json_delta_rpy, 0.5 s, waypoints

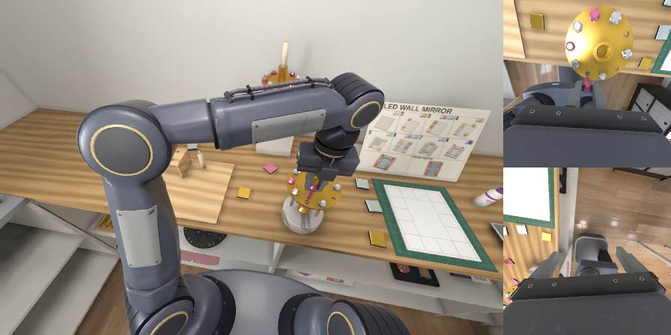R 117 -485 1192, 0 0 -100, -98 -21 0, 110. L 330 -106 1132, 0 -1 -100, 0 -100 1, 20. Base. Head 8 49. Camera 48 9 1504, 65 9 -75, 14 -99 0

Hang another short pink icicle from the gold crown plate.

{"right": {"rotation": {"roll": -0.1, "pitch": 0.0, "yaw": 0.0}}, "left": {"position": {"x": 0.7, "y": 0.8, "z": -12.9}, "grip": 0.13}, "base": {"forward": 0.1, "left": 0.0, "turn_left": 0.0}}
